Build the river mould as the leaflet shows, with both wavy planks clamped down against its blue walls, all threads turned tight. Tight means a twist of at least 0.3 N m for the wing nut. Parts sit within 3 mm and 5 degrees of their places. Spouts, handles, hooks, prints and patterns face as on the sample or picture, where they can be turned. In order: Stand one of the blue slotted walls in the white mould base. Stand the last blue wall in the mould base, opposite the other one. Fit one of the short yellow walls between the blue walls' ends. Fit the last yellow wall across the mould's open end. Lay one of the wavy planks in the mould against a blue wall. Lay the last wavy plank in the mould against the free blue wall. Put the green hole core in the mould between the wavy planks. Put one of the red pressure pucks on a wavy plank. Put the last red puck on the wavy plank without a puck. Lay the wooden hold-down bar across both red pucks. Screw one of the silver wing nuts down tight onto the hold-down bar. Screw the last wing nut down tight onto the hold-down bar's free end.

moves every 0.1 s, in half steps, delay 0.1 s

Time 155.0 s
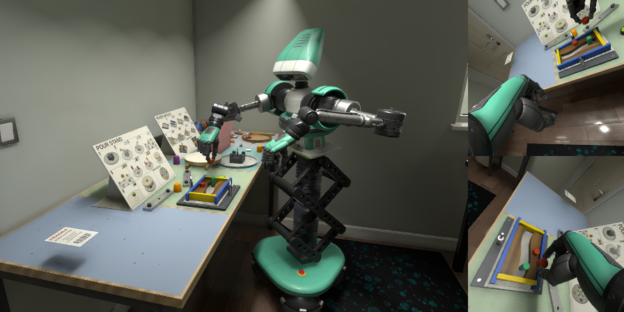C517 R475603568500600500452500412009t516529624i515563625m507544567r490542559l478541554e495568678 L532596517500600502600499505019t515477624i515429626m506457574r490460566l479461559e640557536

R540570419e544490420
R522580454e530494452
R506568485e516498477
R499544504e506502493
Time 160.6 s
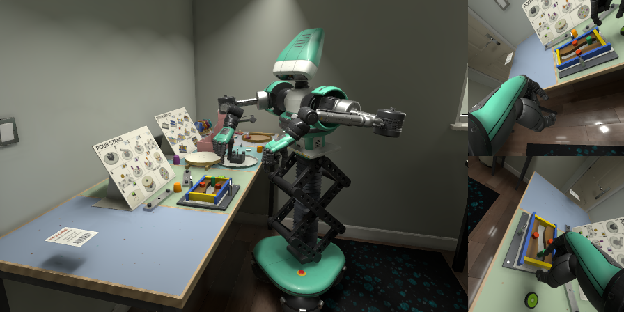C517 R490606582500600500451500413022t515521625i516574626m506543577r490541566l478539559e490561689 L532596518500600502600500505019t515477624i515429626m506457574r490460566l479461559e640557536

Rt500470498i505527498m499549545
Rt500478496i506520496m499557528
Rm503536508
Ri503506498m502520500
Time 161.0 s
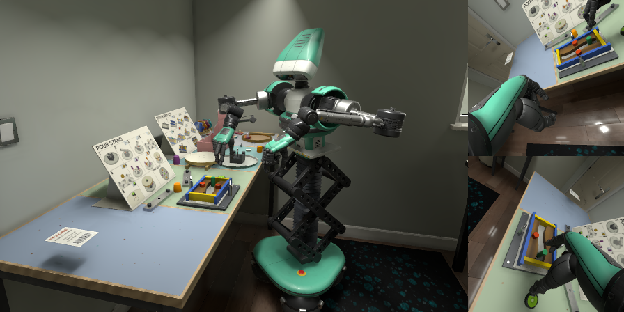C517 R490606582500600500451500413092t515491624i522601626m504595626r490541566l478539559e490561689 L532596518500600502600500505019t515477624i515429626m506457574r490460566l479461559e640557536

hold
Rt500499500
Rm500501500
hold
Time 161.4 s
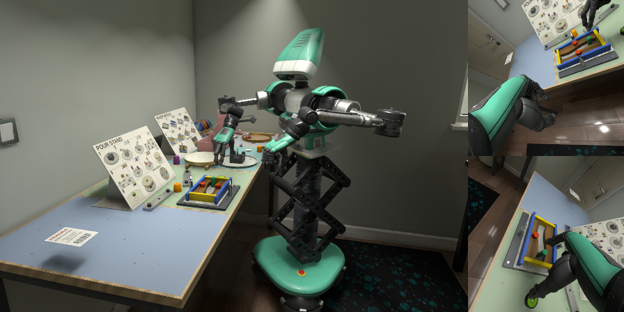C517 R490606582500600500451500413096t515487623i523603625m506606625r490541566l478539559e491561689 L532596517500600502600500505019t515477624i515429626m506457574r490460566l479461559e640557536

hold
B503504493
B509512478
B515519464
B517521461
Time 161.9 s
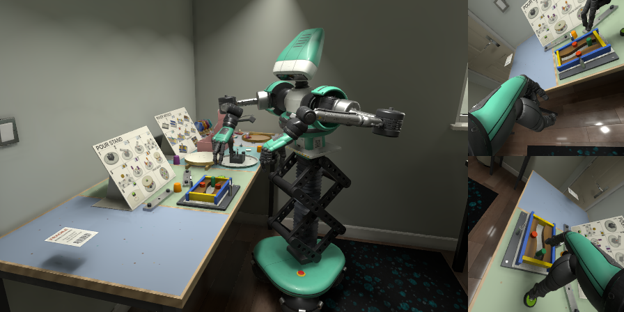C517 R488605583499600500449499414096t515487623i523603625m506606625r490541566l478539559e491561690 L529595518500600502600500502019t515477624i515429626m506457574r490460566l479461559e637557532

B513516471
hold
hold
hold
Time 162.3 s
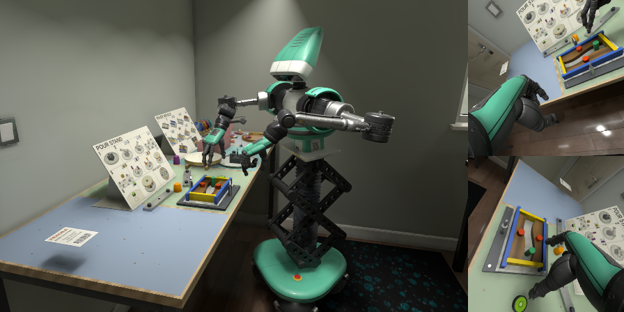C517 R478607582500600501442501419096t515488623i523603625m506606625r490541566l478539559e492561690 L514597513501600503600499494019t515477624i515429626m506457574r490460566l479461559e624557521

hold
hold
hold
hold
